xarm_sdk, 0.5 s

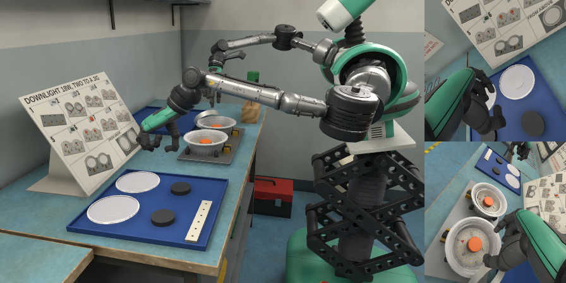R 562 -30 919, -5 -1 -100, 15 99 -2, 31, tips 15 16 125, 15 80 126, 6 44 74, -10 40 66, -21 39 59. L 591 469 904, -1 0 -100, -98 -18 1, 14, tips 17 -26 106, 18 -68 108, 6 -44 74, -10 -40 66, -21 -39 59. Base. Camera 279 1168 1229, 22 -91 -36, -97 -24 0
right.set_servo_cartesian([561.7, -30.3, 918.9, -178.8, -2.6, 171.6])
right.set_gripper_position(274)
right.move_thumb(15.1, 15.7, 124.5)
right.move_index(15.1, 79.5, 125.5)
right.move_middle(6.2, 43.6, 74.2)
right.move_ring(-10.0, 40.4, 66.0)
right.move_little(-21.0, 38.9, 59.2)
left.set_servo_cartesian([590.7, 468.6, 904.0, 179.6, -0.2, -79.9])
left.set_gripper_position(128)
left.move_thumb(17.3, -26.4, 106.3)
left.move_index(17.7, -68.1, 107.7)
left.move_middle(6.1, -43.5, 74.2)
left.move_ring(-9.7, -40.3, 65.8)
left.move_little(-21.1, -39.3, 59.4)
base.move(0.0, 0.0, 0.0)

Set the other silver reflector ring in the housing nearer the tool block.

right.set_servo_cartesian([569.2, -40.2, 920.3, -173.3, -10.2, 151.6])
right.set_gripper_position(112)
right.move_thumb(14.8, 27.8, 124.5)
right.move_index(15.1, 65.1, 125.6)
right.move_middle(6.2, 43.6, 74.9)
right.move_ring(-9.3, 40.4, 66.0)
right.move_little(-20.7, 38.8, 59.2)
left.set_servo_cartesian([590.9, 468.6, 903.7, 179.6, -0.3, -80.0])
left.set_gripper_position(129)
left.move_thumb(17.2, -25.7, 106.0)
left.move_index(17.3, -68.3, 107.5)
left.move_middle(6.1, -43.4, 73.7)
left.move_ring(-9.8, -40.3, 65.3)
left.move_little(-20.8, -39.4, 59.4)
base.move(0.0, -0.1, 0.0)
